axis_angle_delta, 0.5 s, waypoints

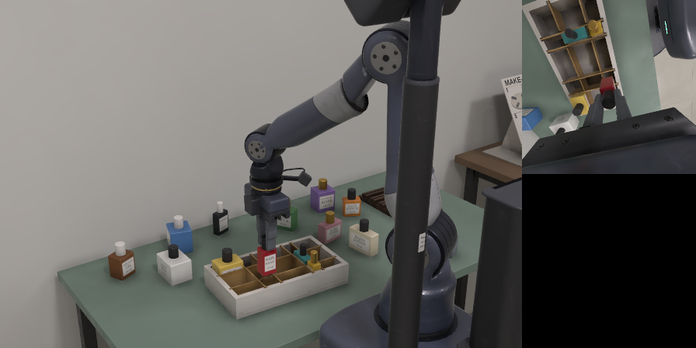R 352 161 154, 0 1 -100, -100 4 0, 22. Base. Camera -799 908 899, 77 -49 -39, -55 -84 -2

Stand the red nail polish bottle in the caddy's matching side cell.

position: -0.3 -0.5 -1.3; rotation: -0.05 0.25 -0.97 2.1; gripper: 0.0
base: 0.0 0.0 0.0
